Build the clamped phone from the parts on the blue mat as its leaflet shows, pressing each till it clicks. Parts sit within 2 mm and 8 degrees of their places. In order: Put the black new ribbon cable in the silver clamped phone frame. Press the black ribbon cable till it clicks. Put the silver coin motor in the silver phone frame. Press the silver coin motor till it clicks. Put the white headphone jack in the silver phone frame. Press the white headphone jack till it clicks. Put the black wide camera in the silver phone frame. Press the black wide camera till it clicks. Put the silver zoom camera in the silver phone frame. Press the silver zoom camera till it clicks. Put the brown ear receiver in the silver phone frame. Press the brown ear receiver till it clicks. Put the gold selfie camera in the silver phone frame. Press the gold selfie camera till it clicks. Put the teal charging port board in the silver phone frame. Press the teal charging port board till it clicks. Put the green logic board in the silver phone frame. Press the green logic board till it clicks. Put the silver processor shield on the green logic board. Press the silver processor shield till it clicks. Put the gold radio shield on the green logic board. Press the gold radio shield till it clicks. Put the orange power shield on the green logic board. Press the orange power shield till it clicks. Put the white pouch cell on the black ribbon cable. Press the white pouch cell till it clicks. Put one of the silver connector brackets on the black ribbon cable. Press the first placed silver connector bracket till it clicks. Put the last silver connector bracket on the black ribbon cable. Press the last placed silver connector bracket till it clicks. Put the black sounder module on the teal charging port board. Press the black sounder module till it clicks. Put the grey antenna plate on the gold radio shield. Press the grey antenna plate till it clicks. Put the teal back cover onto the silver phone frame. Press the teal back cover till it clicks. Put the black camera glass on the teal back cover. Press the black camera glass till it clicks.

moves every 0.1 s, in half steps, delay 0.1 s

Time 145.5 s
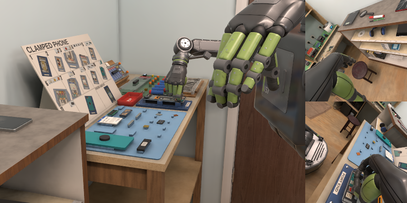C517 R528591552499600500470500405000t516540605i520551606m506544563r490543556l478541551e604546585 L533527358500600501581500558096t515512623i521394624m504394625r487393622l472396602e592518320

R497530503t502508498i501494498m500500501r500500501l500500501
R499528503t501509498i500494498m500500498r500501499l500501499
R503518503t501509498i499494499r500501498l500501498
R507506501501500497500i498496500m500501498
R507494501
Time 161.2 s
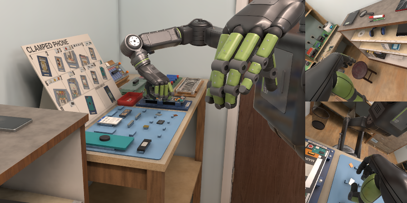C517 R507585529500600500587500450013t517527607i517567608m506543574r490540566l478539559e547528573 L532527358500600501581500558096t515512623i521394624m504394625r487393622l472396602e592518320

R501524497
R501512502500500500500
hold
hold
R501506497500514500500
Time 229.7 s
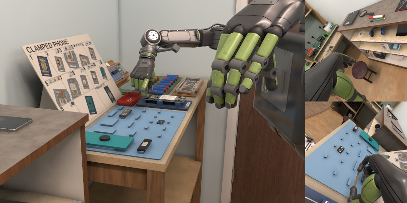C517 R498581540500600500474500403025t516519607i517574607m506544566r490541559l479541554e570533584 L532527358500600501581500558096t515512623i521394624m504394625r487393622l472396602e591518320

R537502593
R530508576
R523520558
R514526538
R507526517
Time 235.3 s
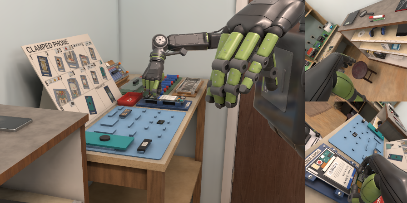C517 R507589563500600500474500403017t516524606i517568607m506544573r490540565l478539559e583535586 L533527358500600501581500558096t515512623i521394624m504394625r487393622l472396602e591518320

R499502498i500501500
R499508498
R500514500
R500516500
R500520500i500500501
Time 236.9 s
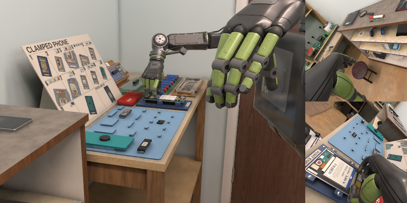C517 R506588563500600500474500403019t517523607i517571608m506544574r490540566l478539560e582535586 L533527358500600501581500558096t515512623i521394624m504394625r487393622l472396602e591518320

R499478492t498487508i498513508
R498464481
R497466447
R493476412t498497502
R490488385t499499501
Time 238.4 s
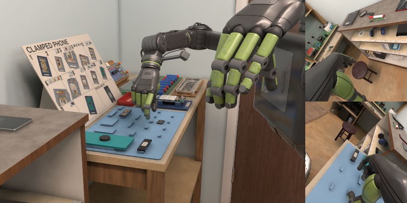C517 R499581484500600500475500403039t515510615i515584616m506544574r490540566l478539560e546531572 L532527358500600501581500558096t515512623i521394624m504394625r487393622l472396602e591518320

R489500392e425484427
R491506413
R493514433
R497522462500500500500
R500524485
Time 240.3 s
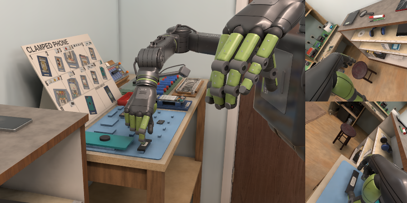C517 R496588457500600500475500403039t515510615i515584616m506544574r490540566l478539560e525532551 L532527357500600501581500558096t515512623i521394624m504394625r487393622l472396602e591518320

R498512501
R500506500
R501502502
hold
hold
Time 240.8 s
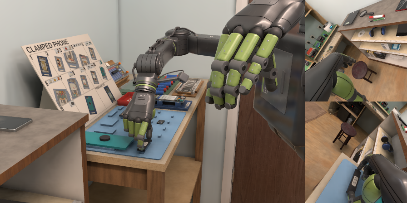C517 R496591457500600500475500403039t515510615i515584616m506544574r490540566l478539560e525534551 L532527357500600501581500558096t515512623i521394624m504394625r487393622l472396602e591518320

hold
R501502502t501505493i501495493
R501504502
Rt500501499i500498498
Rt499502503i501494503m500500499r500500499l501500498
Rm500500497r500500497l501500497
Rt500505499i501493499
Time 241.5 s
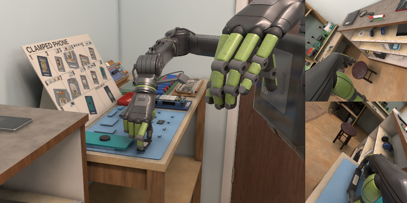C517 R495592457500600500475500403038t515511612i515584613m506544574r490540566l478539560e525534551 L532527357500600501581500558096t515512623i521394624m504394625r487393622l472396602e591518320

Rt499505498m500500497r500500497l500500497
R501498502m500500497r500500497
R503480501
R502460506m500500497r500501498l500501499
R509446527
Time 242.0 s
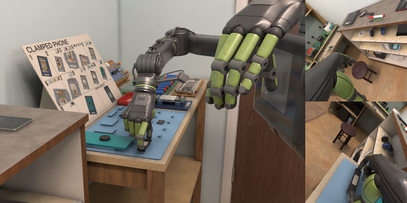C517 R496590457500600500475500403038t515511613i515584613m506544569r490540561l479539556e525533551 L532527357500600501581500558096t515512623i521394624m504394625r487393622l472396602e591519320

R518444553e538470549
R530460585
R540484609
R544496618
R542500619
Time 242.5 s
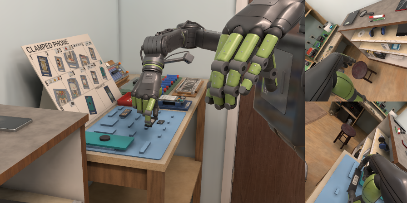C517 R501580474500600500475500403038t515511613i515585613m506544567r490541560l478540555e538530565 L532527357500600501581499558096t515512623i521394624m504394625r487393622l472396602e591518320

R541500617500500500500e611510566
R541500617e618508558
R541498617
R541500617
R540500618
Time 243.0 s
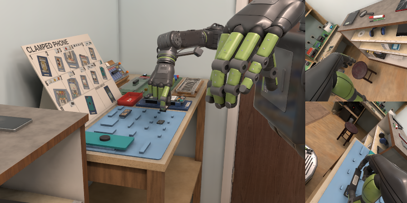C517 R513580506499600500475499403038t515511613i515585613m506544567r490541560l478540555e569533583 L532527358500600501581500558096t515512623i521394624m504394625r487393622l472396602e591518320

R540500618
R540500618
R539502616e585512496
R535502607501502497500e569512492
R530502596e551510493
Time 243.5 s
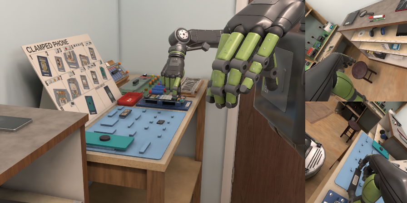C517 R524580538499600500475499403038t515511613i515585613m506544567r490541560l478540555e597536586 L533527358500600501581500558096t515512623i521394624m504394625r487393622l472396602e591518320

R522508577502500499500e534504494
R517518560e526504495
R510522535
R504524515
R500516504
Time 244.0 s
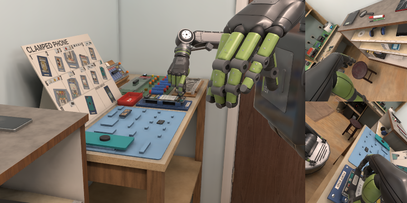C517 R531583556500600500474500403038t515511613i515585613m506544567r490541560l478540555e607537585 L533527358500600501581500558096t515512623i521394624m504394625r487393622l472396602e591518320

hold
hold
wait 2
R497498499
R496498495
hold
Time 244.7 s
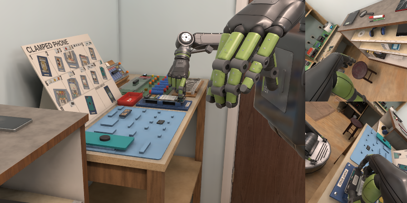C517 R531585557500600500474500403038t515511613i515585613m506544567r490541560l478540555e607537585 L533527358500600501581500558096t515512623i521394624m504394625r487393622l472396602e591518320

hold
hold
R496504500
R494510501500498500500
R496512500
R497510499
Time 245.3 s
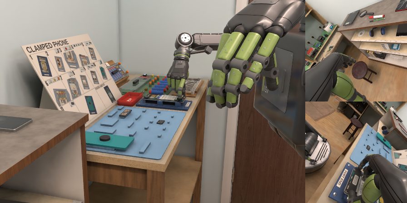C517 R530586557500600500475500403038t515511613i515585613m506544567r490541560l478540555e606537585 L533527358500600501581500558096t515512623i521394624m504394625r487393622l472396602e591518320

hold
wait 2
Rt500502499i500497499
Rt499500500i500500501
Rt500498503i500502503
hold
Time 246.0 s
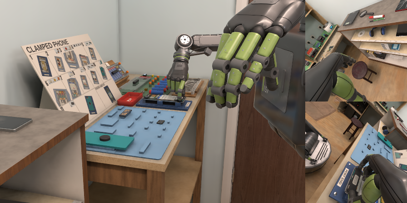C517 R530588557500600500475500403038t515511612i515585613m506544567r490541560l478540555e606537585 L533527358500600501581500558096t515512623i521394624m504394625r487393622l472396602e591518320

hold
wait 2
R500496500
R497494499
R496492500
R493492499i500499501m500500503r500500502l500500502
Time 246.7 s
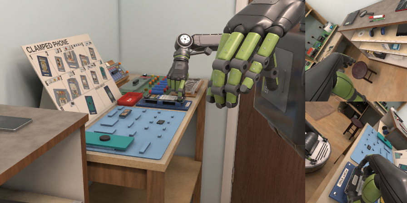C517 R530587557500600500475500403041t515509615i515587616m506544567r490541560l478540555e606537585 L533527358500600501581500558096t515512623i521394624m504394625r487393622l472396602e591518320

R493494499i500498501m500500505
R495496498m500500505
Rm500500504r500500502l500500502
R497498499r500500502
Rr500500502
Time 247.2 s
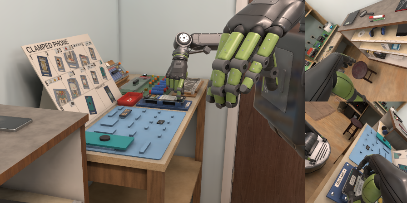C517 R529586556500600500475500403040t515510615i515585617m506544573r490540563l478540557e605537585 L533527358500600501581500558096t515512623i521394624m504394625r487393622l472396602e591518320

Rr500500502l501500501
R499502498t500505493i500495493r500500502l501499502
R499510498
R499512498t501504493i501495492
Rt501504496i501496496
R498504501t500502500i500497499l500500499
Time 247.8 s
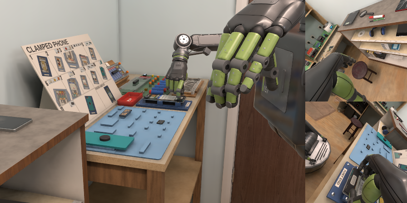C517 R529587556500600500475500403032t515515609i516579609m506544574r490540566l479539560e605537585 L533527358500600501581500558096t515512623i521394624m504394625r487393622l472396602e591518320

R498506501t500501500i500500499
R499510498t500501499i500499500
R499512498
R500514500i500499500l500500501
R500520500
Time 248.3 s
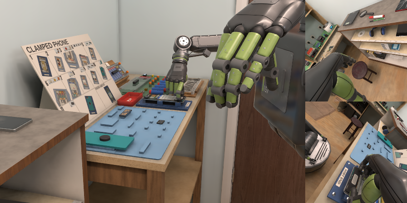C517 R529589556500600500475500403028t516517606i516577607m506544574r490540566l479539559e605537585 L533527358500600501581500558096t515512623i521394624m504394625r487393622l472396602e591518320

R500522500499500498500i500500501
hold
R500516500
R500508500
R500500500t501499501i500500502
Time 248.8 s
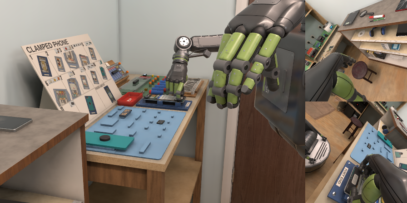C517 R529589556499600500475500403027t516518606i516577607m506544574r490540566l478539560e605537585 L533527358500600501581500558096t515512623i521394624m504394625r487393622l472396602e591518320

R500490500
R500486500
R499490498
R499496498i500500499
hold
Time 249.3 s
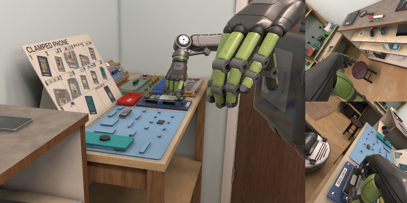C517 R529588556500600500475500403028t517517607i516577609m506544574r490540566l478539560e605537585 L533527358500600501581500558096t515512623i521394624m504394625r487393622l472396602e591518320

hold
R492480497t499493507i499507508
R482464488t498494507
R455466471
R427478455t499497503
R404490443
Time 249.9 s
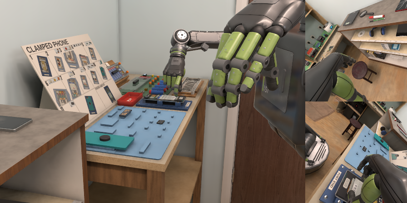C517 R522581552500600500475500403038t515511614i515584616m506544574r490540566l478539560e595536586 L533527358500600501581500558096t515512623i521394624m504394625r487393622l472396602e591518320

R391496433t500499501
R388498431
R390500432e383486476 Le502500499
R400500438501502502500
R409498445
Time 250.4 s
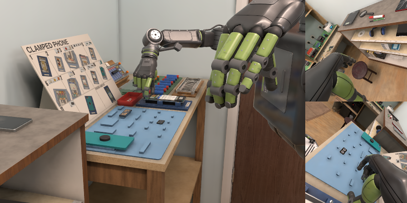C517 R496581536501600499475500403039t515510615i515584616m506544574r490540566l478539560e569534583 L532527358500600501581500558096t515512623i521394624m504394625r487393622l472396602e591518320

R424508454
R442516466
R465522480
R485522491
R497514499
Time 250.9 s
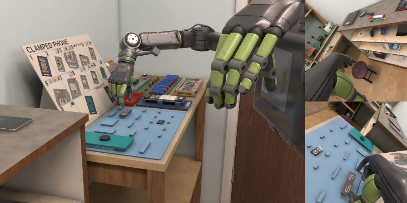C517 R478584525500600500474500403039t515510615i515584616m506544574r490540566l478539560e550533575 L532527358500600501581500558096t515512623i521394624m504394625r487393622l472396602e591518320

hold
hold
R502498499
R502500499
R504510500
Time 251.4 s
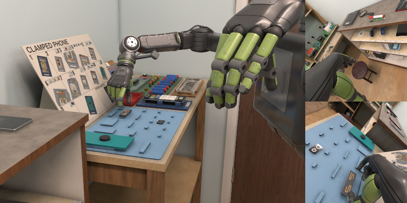C517 R477586524500600500474500403039t515510615i515584616m506544574r490540566l478539560e550534575 L532527358500600501581500558096t515512623i521394624m504394625r487393622l472396602e591518320

R507518501
R507520501
R504516500
R503512501
R500506500
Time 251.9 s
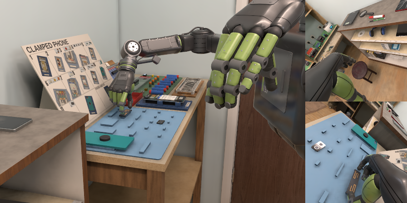C517 R479591525500600500474500403039t515510615i515584616m506544574r490540566l478539560e551536575 L532527358500600501581500558096t515512623i521394624m504394625r487393622l472396602e591518320

R500502500
hold
hold
R500500500
hold
R503502501
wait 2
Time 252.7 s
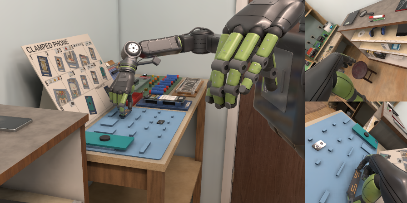C517 R479591525500600500474500403039t515510615i515584616m506544574r490540566l478539560e551536575 L532527358500600501581500558096t515512623i521394624m504394625r487393622l472396602e591518320

Rt501500500
hold
Rt501503496i501495493
Rt501505493
Ri500499498
Rt499503502i500495503r500500499l501500499
Rm500500497r500500497l501500497
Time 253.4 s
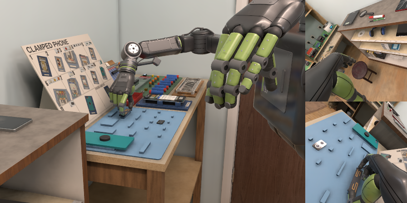C517 R479592525500600500474500403038t516512610i515586612m506544574r490540566l478539560e551536575 L532527358500600501581500558096t515512623i521394624m504394625r487393622l472396602e591518320

Ri500492501
Rm500500497r500500497l500500497
Rt500504500m500500497r500500497
hold
Ri501495499m500500497r500501498l500501498
R501498502
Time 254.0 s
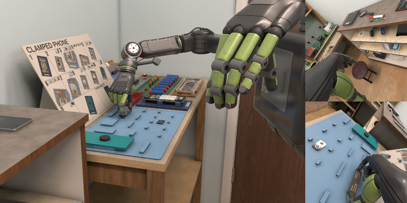C517 R479592525500600500474500403038t515511614i515583614m506544569r490540561l479539556e551536575 L532527358500600501581500558096t515512623i521394624m504394625r487393622l472396602e591518320

R501480502
R505458507e506482504 Le502500499
R522448532
R542452563
R560470590
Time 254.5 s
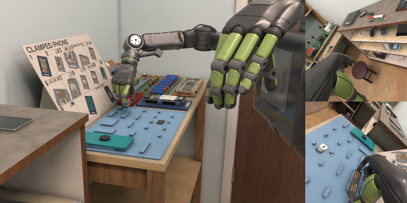C517 R482583530500600500474500403038t515510614i515583614m506544567r490541560l478540554e553533577 L532527358500600501581500558096t515512623i521394624m504394625r487393622l472396602e592518320

R568488604
R568498604
R562500595
R551506578
R539512560
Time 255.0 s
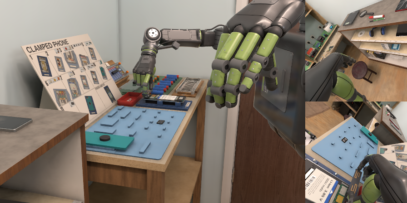C517 R499581556499600500474499403038t515510614i515583614m506544567r490541560l479540554e574534585 L533527358500600501581500558096t515512623i521394624m504394625r487393622l472396602e592518320

R523518538
R510522518
R502516506
hold
hold
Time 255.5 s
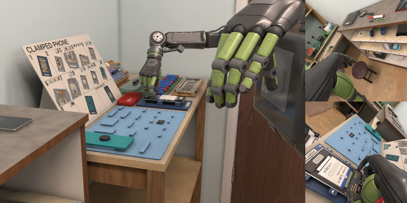C517 R504586563500600500474500403038t515510614i515583614m506544567r490541560l479540554e580535586 L532527358500600501581500558096t515512623i521394624m504394625r487393622l472396602e592518320

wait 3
R499498498
hold
R499496498
hold
hold
R500504500
R503508501500498500500
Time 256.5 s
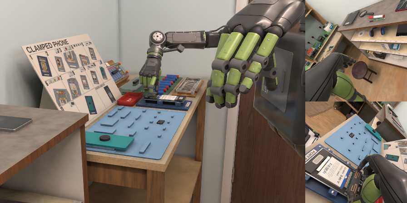C517 R504585563500600500474500403038t515510614i515583614m506544567r490541560l479540554e580535586 L532527358500600501581500558096t515512623i521394624m504394625r487393622l472396602e592518320

R503510501
R500508500
R500504500
hold
Rt499504499
hold
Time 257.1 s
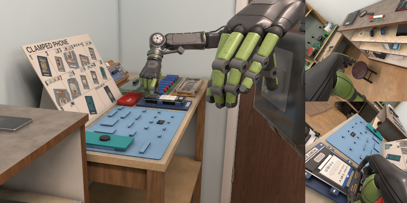C517 R504587564500600500475500403038t515510614i515583614m506544567r490541560l479540554e580535586 L533527358500600501581500558096t515512623i521394624m504394625r487393622l472396602e592518320

hold
Rt499502500i500498500
Rt501500500i500499500
R499498498t500498502i500501502
R499496498
R498494501t500499502
R496492502
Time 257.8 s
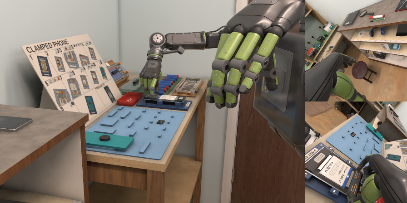C517 R504587563500600500475500403040t515509615i515584615m506544567r490541560l479540554e580535586 L533527358500600501581500558096t515512623i521394624m504394625r487393622l472396602e592518320

R494492501m500500502r500500501l500500501
R491494499m500500504r500499503l500500502
R491496499m500500505r500499504l500500503
Rm500500504r500499504l500500502
Rm500500503l500500502
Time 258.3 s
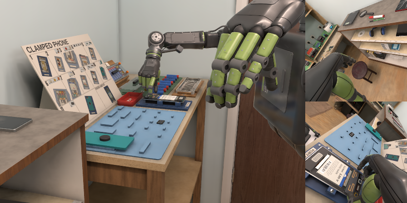C517 R503586564500600500475500403040t515509616i515584616m506543571r490540563l478540556e578535585 L532527358500600501581500558096t515512623i521394624m504394625r487393622l472396602e592518320

Rr500500502
hold
R500504500t500505493i500495493m500500501l501499502
R500510500
R500512500t501505493i501496493
Rt501504496i501497498
